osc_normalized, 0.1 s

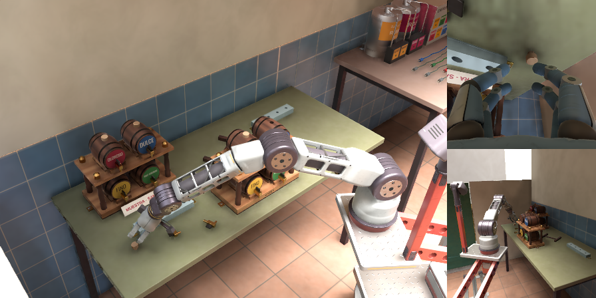R 1149 32 76, 47 -22 -86, 42 91 0, 35, tips 19 -26 146, 18 26 146, -18 26 146, -18 -26 146. Base. Camera 925 1133 1329, -5 -78 -63, -100 6 0

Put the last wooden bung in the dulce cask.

[0.035, 0.017, -0.025, -0.012, 0.000, 0.004, 0.44, 0.000, 0.000, 0.000, 0.000, 0.000, 0.000, 0.000, 0.000, 0.000, 0.000, 0.000, 0.000, 0.000, 0.000, 0.000]
